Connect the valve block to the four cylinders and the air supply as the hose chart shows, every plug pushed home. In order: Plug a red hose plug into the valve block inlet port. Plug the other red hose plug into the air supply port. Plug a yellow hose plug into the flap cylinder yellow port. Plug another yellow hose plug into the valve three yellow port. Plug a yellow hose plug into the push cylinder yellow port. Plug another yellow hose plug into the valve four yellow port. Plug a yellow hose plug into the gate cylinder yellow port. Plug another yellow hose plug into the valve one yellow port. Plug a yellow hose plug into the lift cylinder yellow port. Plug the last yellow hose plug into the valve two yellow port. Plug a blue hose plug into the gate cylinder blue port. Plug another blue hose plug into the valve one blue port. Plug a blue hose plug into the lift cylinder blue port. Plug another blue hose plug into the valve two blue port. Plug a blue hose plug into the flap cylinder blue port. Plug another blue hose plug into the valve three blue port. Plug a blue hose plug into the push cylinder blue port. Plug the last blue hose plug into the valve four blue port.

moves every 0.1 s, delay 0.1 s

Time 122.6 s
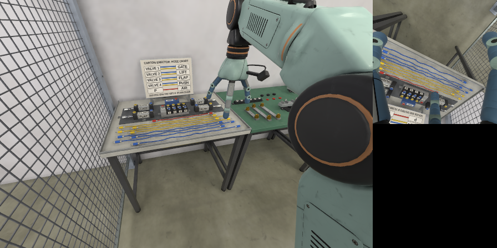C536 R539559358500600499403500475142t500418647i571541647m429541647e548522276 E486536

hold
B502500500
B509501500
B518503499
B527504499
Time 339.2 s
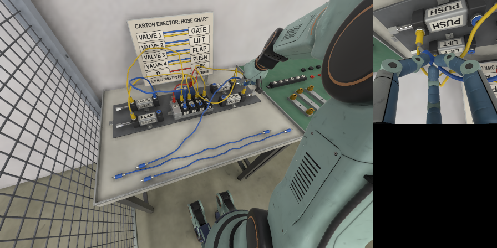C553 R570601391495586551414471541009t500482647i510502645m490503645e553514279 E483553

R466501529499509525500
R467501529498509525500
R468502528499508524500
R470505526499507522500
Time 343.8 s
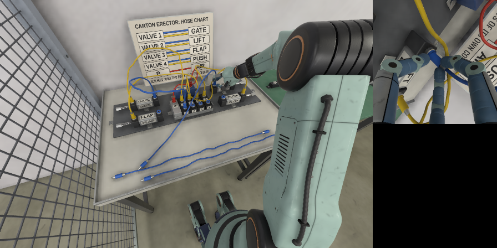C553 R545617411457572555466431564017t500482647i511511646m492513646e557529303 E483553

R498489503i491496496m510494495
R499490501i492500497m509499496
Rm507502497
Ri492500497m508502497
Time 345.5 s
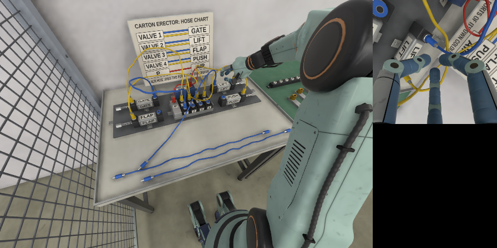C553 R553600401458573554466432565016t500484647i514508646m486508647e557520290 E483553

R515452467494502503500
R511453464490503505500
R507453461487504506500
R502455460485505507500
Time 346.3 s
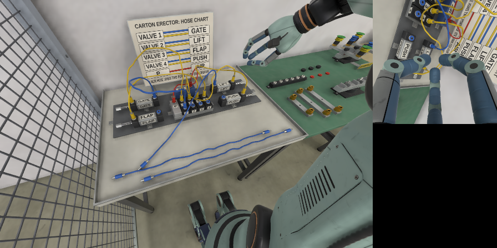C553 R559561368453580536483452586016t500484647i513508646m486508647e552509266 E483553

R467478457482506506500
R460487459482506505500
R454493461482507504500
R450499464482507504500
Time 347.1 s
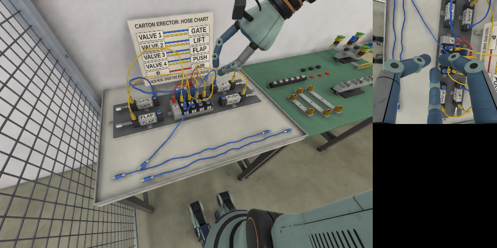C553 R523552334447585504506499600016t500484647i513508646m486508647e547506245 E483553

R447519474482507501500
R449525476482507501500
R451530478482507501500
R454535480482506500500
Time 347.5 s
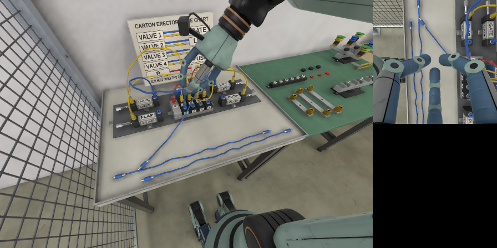C553 R501561322447584487517525595016t500484647i513508646m486508647e551506244 E483553

R458540482482506498500
R461545484482507497500
R465550487483507497500
R470554490483506497500
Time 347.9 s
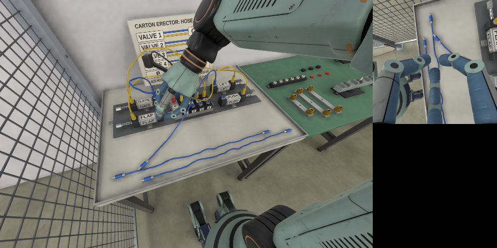C553 R483578313448580471527548583016t500484647i513508646m486508647e550507254 E483553

R475556492483506496500
R478559493483506495500
R480559494484505495500
R481555495486505495500
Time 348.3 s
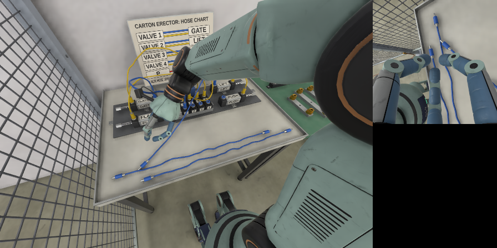C553 R471602309450574455538565566016t500484647i513508646m486508647e541512271 E483553

R484550494489504496500
R488543493493503498500
R491533493497502499500
R494523494
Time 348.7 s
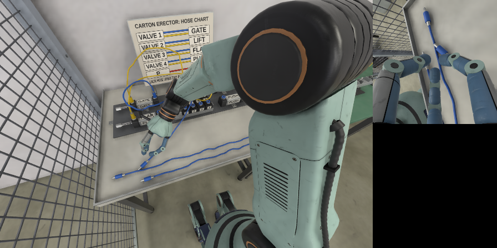C553 R465623306451568446545573552016t500484647i513508646m486508647e531521286 E483553

R497514496500500500500
R499506498
hold
hold
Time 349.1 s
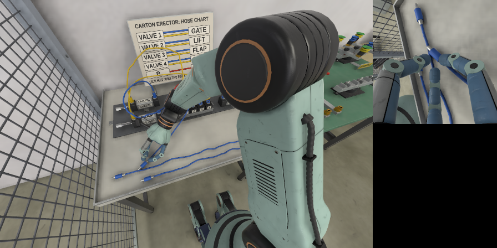C553 R463630304451568445545573551016t500484647i513508646m486508647e528524290 E483553

R497502498500498500500
R495504497500495500500
R496506497500496500500
R498506498500498500500
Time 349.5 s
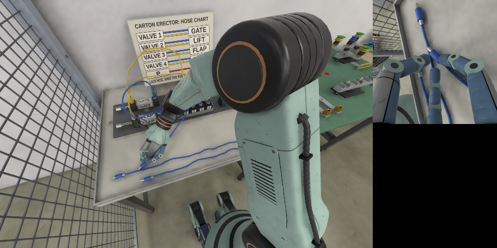C553 R462631303453568444544573552016t500484647i513508646m486508647e526525290 E483553

R499506499500499500500
R500506500
R500506500
R500505500
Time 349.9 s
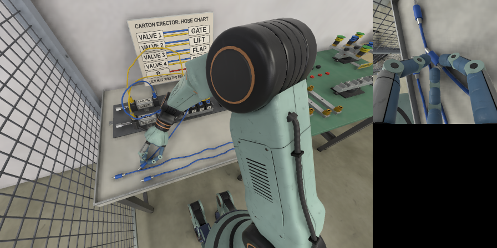C553 R461634303454568443542573553016t500484647i513508646m486508647e525526292 E483553

R500503500
hold
hold
Rt500498500i492495499m508495499
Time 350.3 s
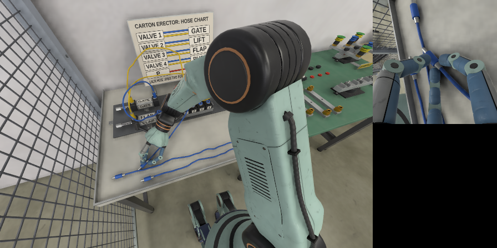C553 R461635303454568443542573553015t500484647i513508646m486508647e524527292 E483553

Ri486492493m514492493
Rt500499500
Ri483492489m518492489
Rm519495488
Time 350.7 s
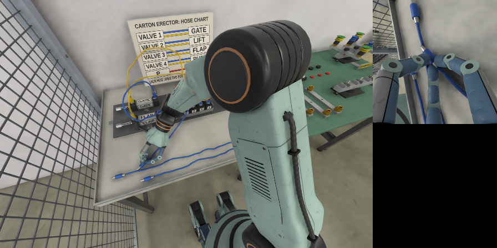C553 R461635303454568443542573553008t500483647i509502645m490502645e524527292 E483553

Rm519497489
Rm518499490
hold
hold
R500495500
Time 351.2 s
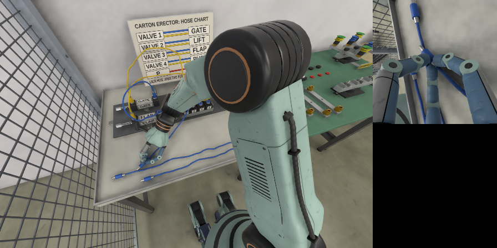C553 R461635303454568443542573553008t500483647i509500644m491500644e524527292 E483553

R501490500
R502484502502499501500
R503478504505498501500
R507473509510496503500
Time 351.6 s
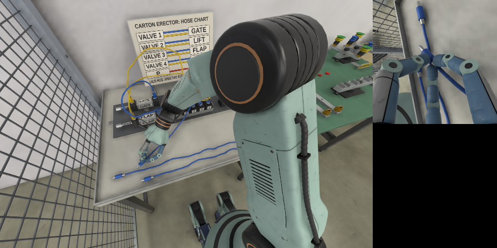C553 R462630303454569444541572555008t500483647i509500644m491500644e526525290 E483553

R511470513515494505500
R515468516519493506500
R516466518522492507500
R517466520524491508500
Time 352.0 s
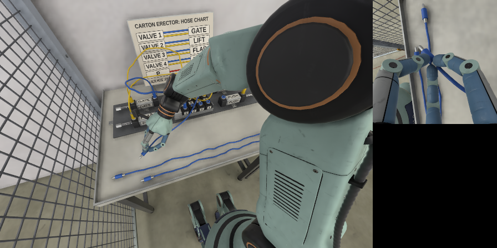C553 R467617310453577457530559575008t500483647i509500644m491500644e534517280 E483553

R518468521524490507500
R520473523523490505500
R521480525523490504500
R523488528524490502500
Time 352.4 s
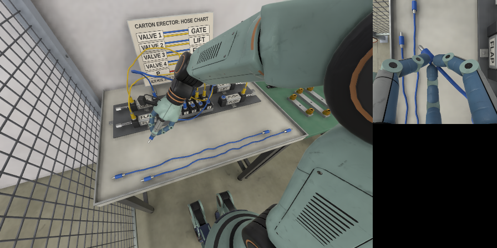C553 R475604320449584479513531594008t500483647i509500644m491500644e543510268 E483553

R525493530524490500500
R527496532525490499500
R527498532524490499500
R527499532524489498500
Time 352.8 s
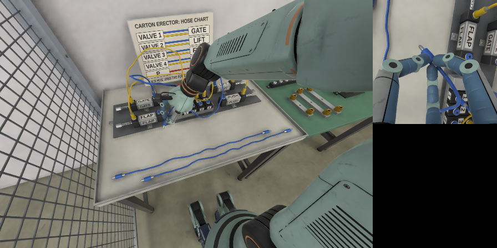C553 R486601334450586502497496600008t500483647i509500644m491500644e547508261 E483553

R526499531524490496500
R526498532524490494500
R526498532523490493500
R526499532523491492500
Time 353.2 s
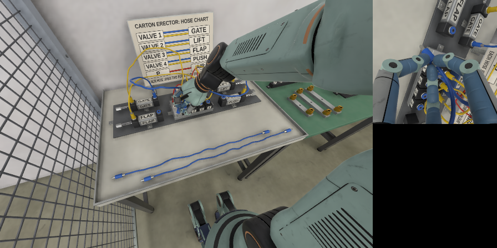C553 R497601349452584524480462590008t500483647i509500644m491500644e549508259 E483553

R526500531523491491500
R525500530523491491500
R522503529520492492500
R515508524515495494500
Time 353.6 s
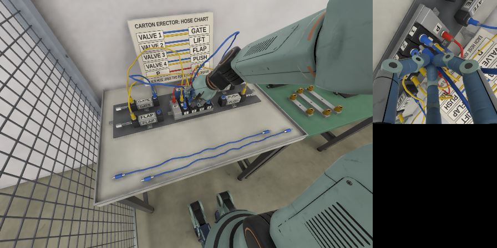C553 R509600363457578545462439569008t500483647i509500644m491500644e548508259 E483553

R508512519511497496500
R503513512506498498500
R499513507
R498508503
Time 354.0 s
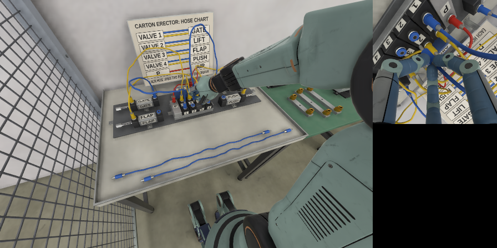C553 R512605370458573553456432559008t500483647i509500644m491500644e548509265 E483553

hold
hold
hold
hold
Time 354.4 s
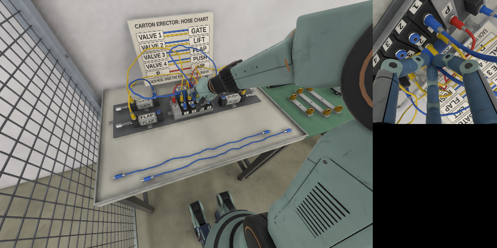C553 R511606371458573553456432559008t500483647i509500644m491500644e547510267 E483553

hold
hold
hold
hold
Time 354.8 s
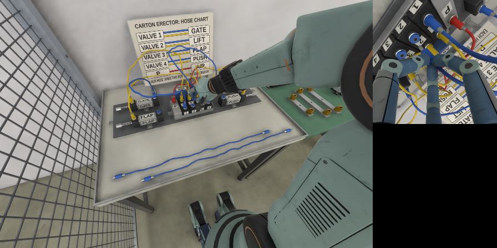C553 R511606371458573553456432559008t500483647i509500644m491500644e547510267 E483553

hold
hold
hold
hold
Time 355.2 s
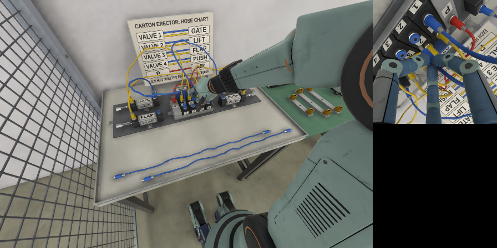C553 R511606371458573553456432559008t500483647i509500644m491500644e547510267 E483553

hold
R500501499501500500500
R499503499502500501500
R498505499502500502500
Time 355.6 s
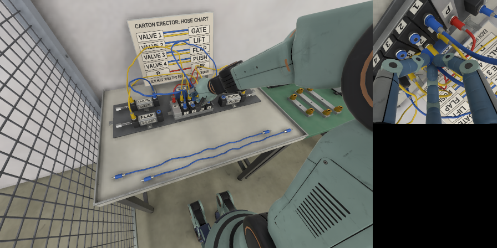C553 R511607370458573554456431558008t500483647i509500644m491500644e547510267 E483553

R499506499503500502500
R501505499503500501500
R501505499502500501500
R500506499502500501500
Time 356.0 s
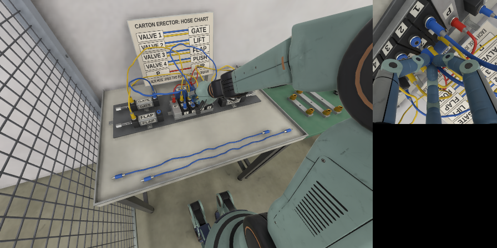C553 R511609370456570557458428555008t500483647i509500644m491500644e547510267 E483553

R500506499
R500505499
R500505500
R500505500
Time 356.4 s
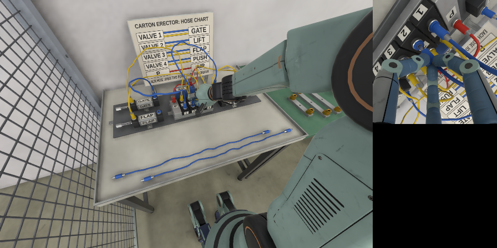C553 R511611370456568558458427554008t500483647i509500644m491500644e547510269 E483553

R501505499
R501506499
R501507499
R500508499
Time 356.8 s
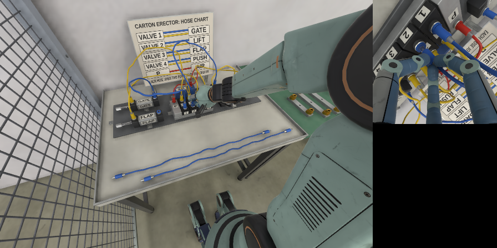C553 R511613370456568558458427554007t500483647i509501644m492501644e547511270 E483553

R500505500
hold
hold
hold
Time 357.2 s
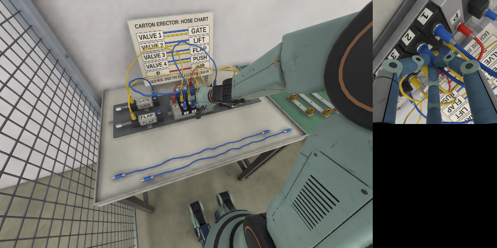C553 R511614370456568558459427554008t500483647i509502645m492502644e547511270 E483553

hold
R501507500
R501511500
R501513499i483493490
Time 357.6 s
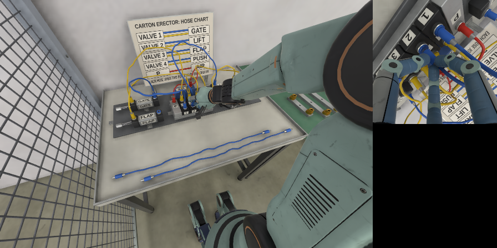C553 R512614370455568559459426554009t500483647i509504645m492504644e547511271 E483553

R501515499
R502517499
R502517499
hold
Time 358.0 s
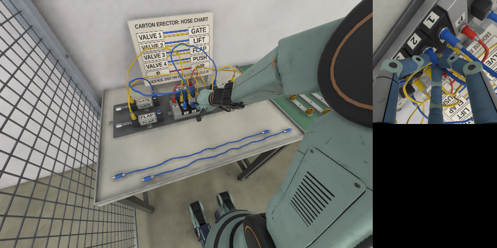C553 R512617369455567559459426553013t500483647i510509646m492510645e546512273 E483553

hold
R499513502
hold
hold
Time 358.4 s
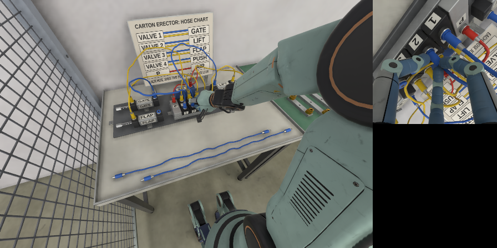C553 R512617369455566559460425553015t500483647i510511646m492511645e546512273 E483553

Ri489490494
R498509503m514490492
R497502504
R496495505
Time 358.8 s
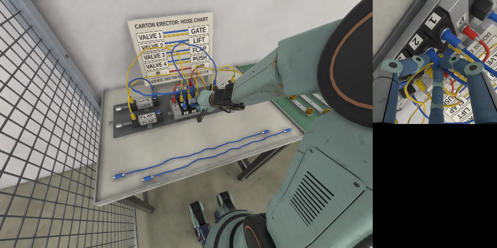C553 R512617369455567559459426553014t500483647i510510646m492510645e546512273 E483553

R496490505
R497489503i489497495m512498494
Ri490500496
Ri490501496m512499494
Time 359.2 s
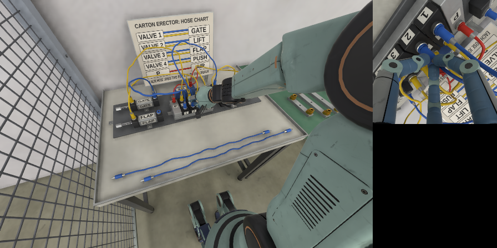C553 R511613370456569558458427554006t500483647i509500644m494502644e547511270 E483553

Ri489500496m512497493
Ri489499495m513496492
R500499500
hold
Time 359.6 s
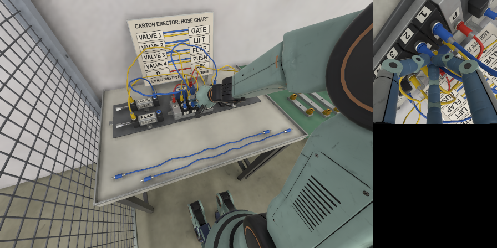C553 R511613370456569558458427554005t500483647i509499645m494501643e547511270 E483553

hold
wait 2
R501499498t500502500i506507502m492507503
R503497496i507509502m489509504
R506493493i507510503m488510505
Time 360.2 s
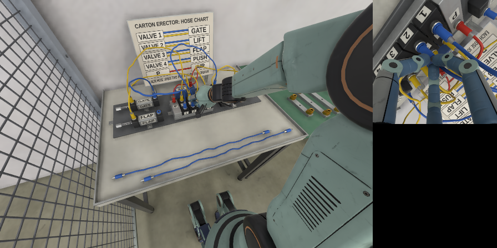C553 R512613370456569558458427554005t500483647i510500644m494501643e547511269 E483553

R509490489i502506501m495504502
R512485484i499501500m500499500
R516479479m502498499
R519471474
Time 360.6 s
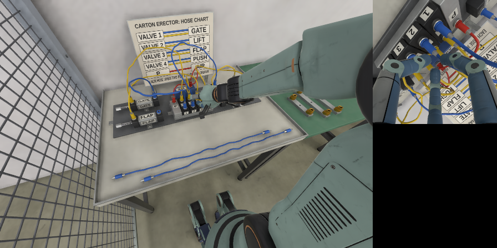C553 R515608365456568558459427554018t500485647i515509647m485509647e548509262 E483553

R521463471499500500500
R519458471497501501500
R515454471495503503500
R507454472491505507500
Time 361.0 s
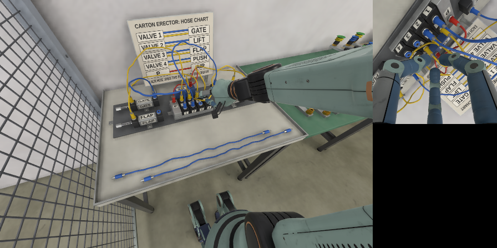C553 R524593353455569557460427555016t500485647i514508646m486508647e548506241 E483553

R500454472487508511500
R492457472483510513500
R484461471481511514500
R476469470480511514500
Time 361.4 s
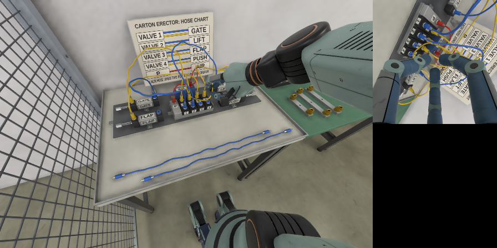C553 R524573340452571550477434571015t500485647i514508646m486508646e546508224 E483553

R469477469480511514500
R464487469479511513500
R459496468478512513500
R456503470479512512500
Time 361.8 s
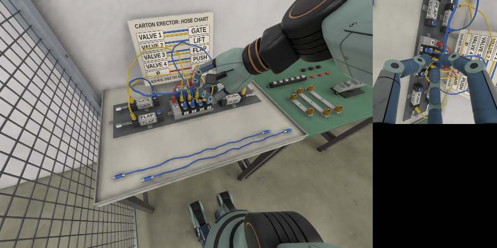C553 R512563327445575538502456590015t500485647i514508646m486508646e552510216 E483553

R455508472479512511500
R455513473478512510500
R455516475477511509500
R456519476477512508500
